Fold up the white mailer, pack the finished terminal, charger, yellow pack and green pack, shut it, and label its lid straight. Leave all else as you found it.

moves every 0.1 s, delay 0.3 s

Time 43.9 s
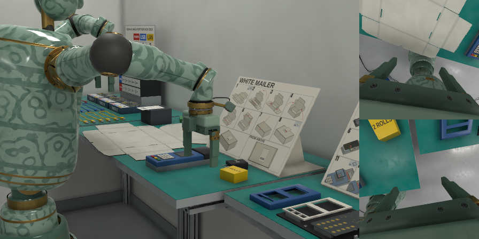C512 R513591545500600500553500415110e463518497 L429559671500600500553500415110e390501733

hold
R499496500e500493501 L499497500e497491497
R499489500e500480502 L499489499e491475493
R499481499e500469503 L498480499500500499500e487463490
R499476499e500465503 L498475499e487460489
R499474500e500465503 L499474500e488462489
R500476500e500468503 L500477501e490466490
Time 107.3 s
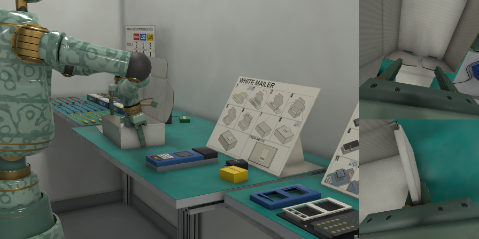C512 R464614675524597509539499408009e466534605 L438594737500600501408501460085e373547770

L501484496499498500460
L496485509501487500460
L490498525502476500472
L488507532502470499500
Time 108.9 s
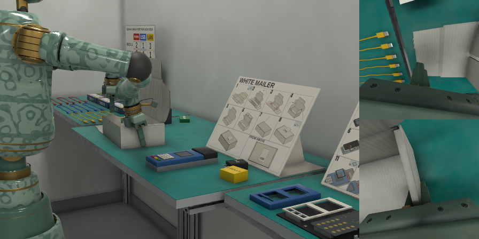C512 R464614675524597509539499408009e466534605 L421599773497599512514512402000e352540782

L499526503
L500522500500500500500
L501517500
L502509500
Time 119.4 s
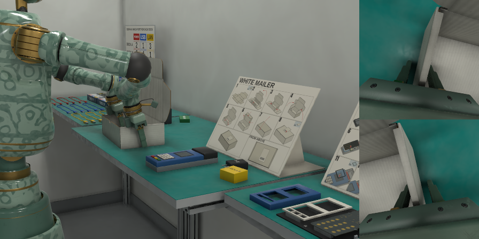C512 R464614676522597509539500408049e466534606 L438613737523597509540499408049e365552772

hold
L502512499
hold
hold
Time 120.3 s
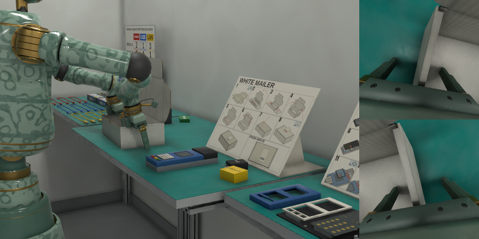C512 R464614676522597509539500408110e466534605 L437613737522597508540499408110e365552772

R503453496 L498453507500499500500
R510466486499499502500 L494464519500498500500
R520487470498498504500 L486483536500497500500
R526502459497498505500 L481497547501496500500
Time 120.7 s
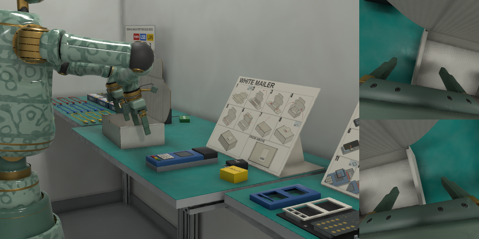C512 R465598675524597510539500408110e468524603 L438596737524597510540500408110e367544776

R528508456497498506500 L480502551501495500500
R529509456497498506500 L479503552501495500500
R529510456497498505500 L479503553501495500500
R528510456497498505500 L479503552501496499500
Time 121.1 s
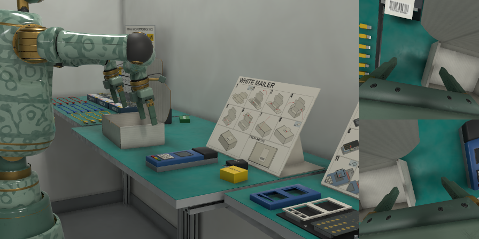C512 R472590664519598508541500409110e467519589 L433586751524596511544500410110e357537782

R529510456497498505500 L480503552501496499500
R529509456497498505500 L480503552501495500500
R529509456497497506500 L479503551501495500500
R527509459497497505500 L479503551501496499500
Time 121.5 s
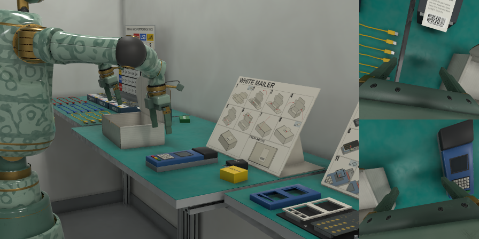C512 R485594645510599505544500410110e463521574 L424587774524596514550500413110e341534786

R522508466497498504500 L479502552501496499500
R515505476 L479502552501495500500
R507502489499500501500 L480502552501495500500
L480502551501495499500
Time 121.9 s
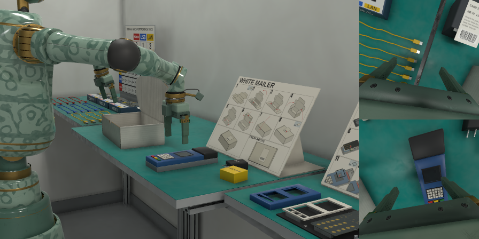C512 R498598626501600501548500412110e460522567 L416589796524596516556500417110e329530786

L479503551501495499500
L479503551501496500500
L480502551501496500500
L482502547501496499500
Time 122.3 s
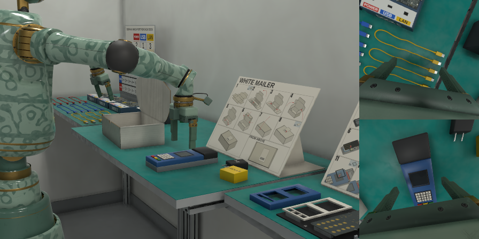C512 R502599619499600500548500412110e459523566 L407590819523596518562500421110e325529786

L484502541501496499500
L489501528501497500500
L496500511
hold
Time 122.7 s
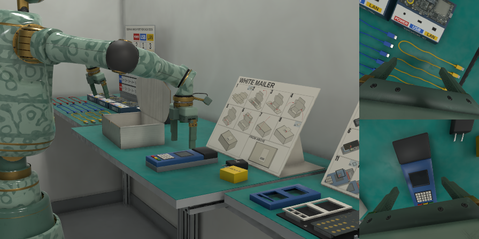C512 R502599620499600499548500412110e459523566 L398591841523595520566500425110e327530786

L500500499
hold
hold
hold
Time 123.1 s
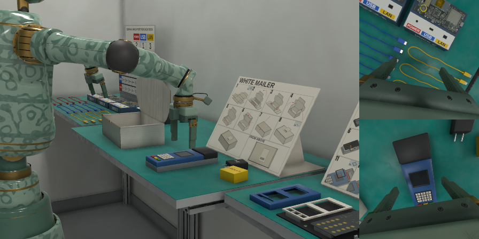C512 R502599620499600499548500412110e459523566 L395591849523595521568500427110e331531786

R499500499
hold
hold
hold
R500509500
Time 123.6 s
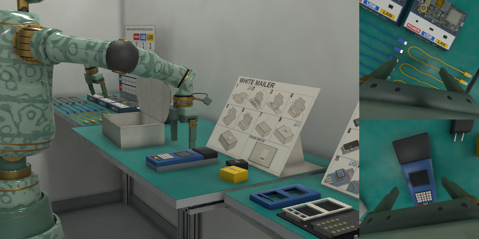C512 R502599619499600499548500412110e459523566 L395591849523595521568500427110e331531786

R500518499e502504505
R500522499
R501522499500501500500
R500522499
R500519500
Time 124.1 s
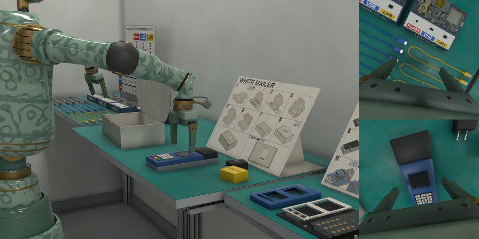C512 R502603619499600499548500412110e460524567 L395591849523595521568500427110e331531786

R500511499
hold
R500500500
hold
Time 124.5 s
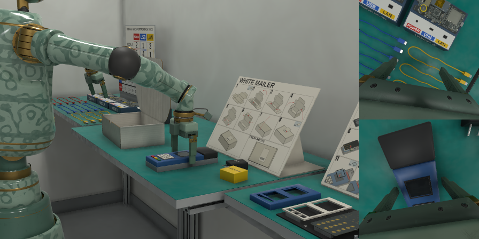C512 R502613619499600499547500412110e460528569 L395592849523595521568500427110e331531786

R500500500500500499460
R500499499500500499460
R499499499500500500460
R500499500500500500490
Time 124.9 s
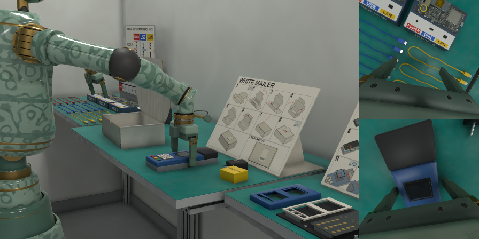C512 R502614619499600499547500412110e460529569 L395591849523595521568500427110e331531786

R497498500500499500490
R486490503500495500490
R473479506500490500500
R463471509500485500500
R457466510500483501500
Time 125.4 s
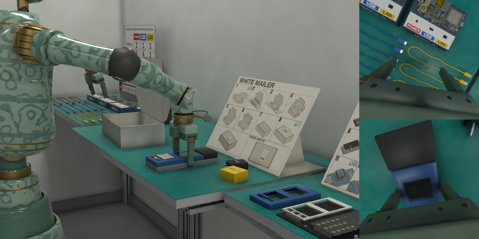C512 R502614619500600499548499412087e460529569 L395592849523595521568500427110e331531786

R455465510500482501500
R455466511501481501500
R456468516500480501500
R458470522500479500500
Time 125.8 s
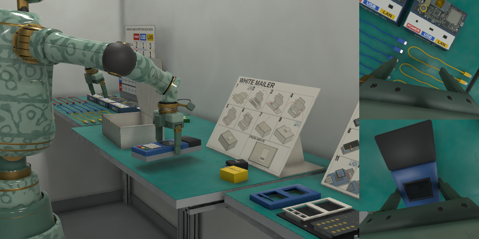C512 R487603623500600499564499424087e457524562 L395591849523595521568500427110e331531786

R463474532500479500500
R468479540500478501500e519491533
R476486548500478501500e522493545
R483491552501479500500e520496552
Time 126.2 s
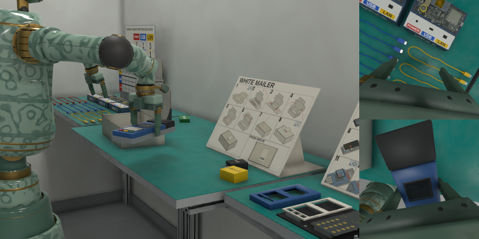C512 R469590629500600499584500446087e456519560 L395591849523595521568500427110e331531786

R488495554501481500500e517499556
R492497555501482500500e512501558
R494498556501482500500
R494498556501481500500
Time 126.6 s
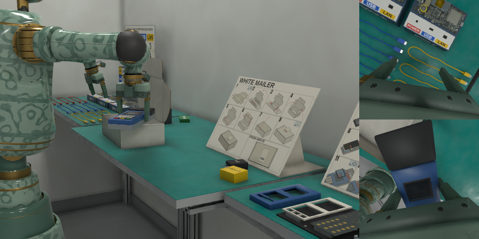C512 R458584649499600499597500476087e465517579 L395591849523595521568500427110e331531786

R493499556501481500500
R494498556501482500500
R494499555501483500500
R494503553501483500500
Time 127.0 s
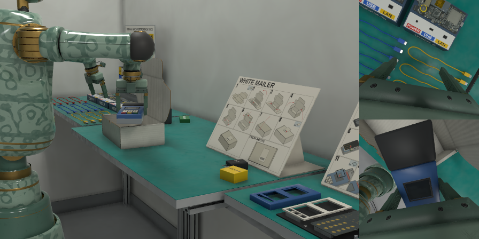C512 R455584673499600499600501504087e468518604 L395592849523595521568500427110e331531786

R494515545501485500500
R495528533501489499500
R498536518501494499500
R499539507
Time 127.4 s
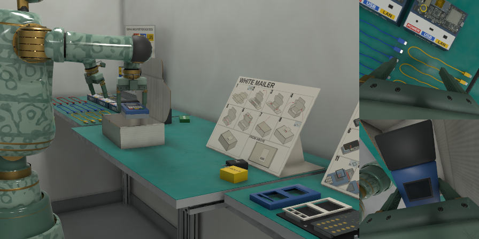C512 R452585697499600499595502530087e464521627 L395592849523595521568500427110e331531786

R500538501501500500500
R500534499
R500526499
R499517500
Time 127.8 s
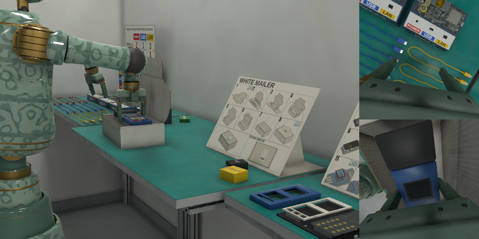C512 R451600707499600499591501541087e458532636 L395592849523595521568500427110e331531786

R499508499
hold
hold
hold
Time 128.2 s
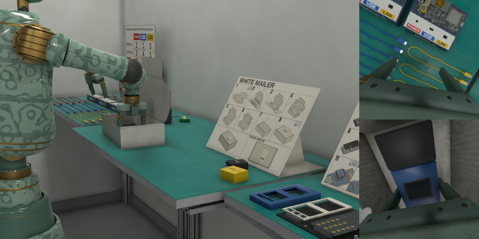C512 R450612707499600499591501541087e455540637 L395592849523595521568500427110e331531786

hold
R500500500500500500520
hold
hold
hold
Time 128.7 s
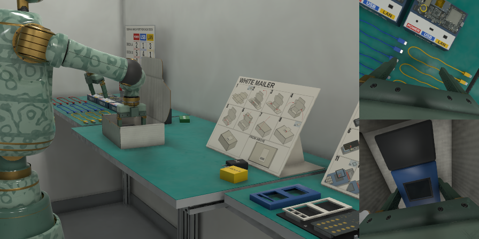C512 R451613706500600499591501541087e455540637 L395592849523595521568500427110e331531786

R499491499
R500475499
R502460498501501500500
R503451495501502500500
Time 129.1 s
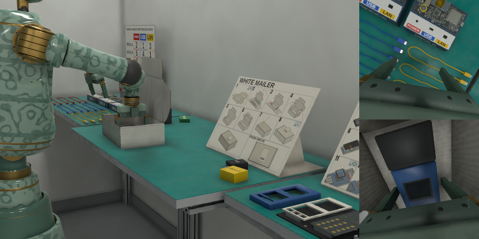C512 R451613706500600499591501541107e455540637 L395592849523595521568500427110e331531786

R508455484501506499500
R515467468503511499500
R521481457505515498500
R524492451505518498500
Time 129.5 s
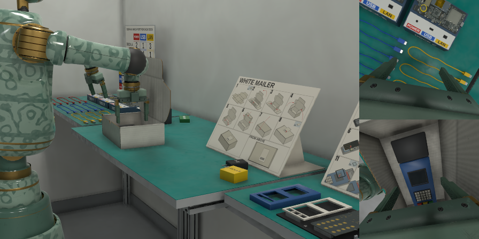C512 R452595705500600501592500538107e459531634 L395592849523595521568500427110e331531786

R524499450505519498500
R524500450505519498500
R524500450505518497500
R524499450506518497500
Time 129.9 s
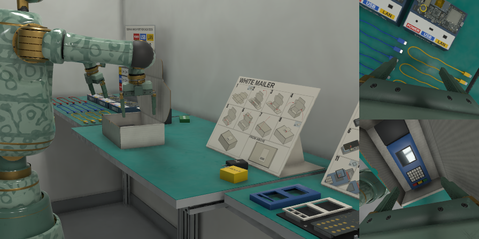C512 R461588686504600508599495515107e467524614 L395592849523595521568500427110e331531786

R525500451506518498500
R527501451505519498500
R530502453505519497500
R533502456506519497500
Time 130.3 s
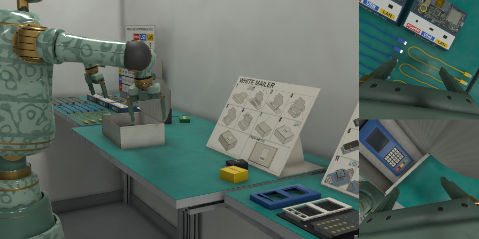C512 R474588662512598515598490483107e465524582 L395592849523595521568500427110e331531786

R537504459506519497500
R541506463505518497500
R544508466505518497500
R546509469506519497500
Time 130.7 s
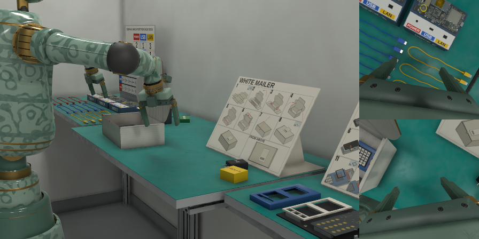C512 R486589645520596519590489458107e460524567 L395592849523595521568500427110e331531786

R547510471506519497500
R548510472506518497500
R549509473505518496500
R549510473505518496500
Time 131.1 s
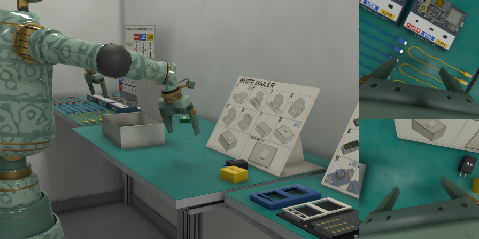C512 R506593630530593520574491434107e454525558 L395592849523595521568500427110e331531786

R548510473506518497500
R548510473506518497500e508506514
R545509475505517497500e510506518
R539507479504515497500e508507518
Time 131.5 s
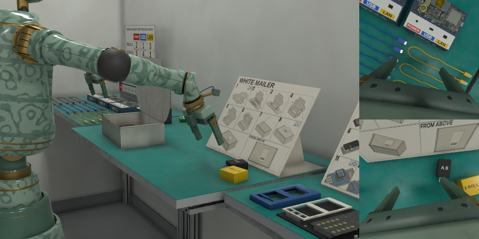C512 R530598616540590518550495414107e455529561 L395592849523595521568500427110e331531786

R526505487503510497500
R511502495
hold
R499499501500500500500
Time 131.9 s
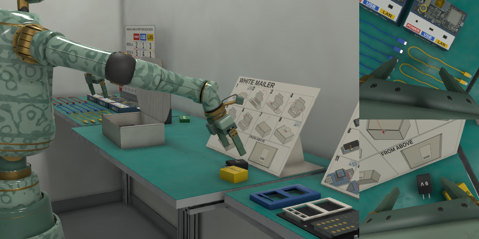C512 R545601607546588514531499405107e458531566 L395592849523595521568500427110e331531786

hold
hold
R500512498500501500460
R500525495500502500500
R500530496
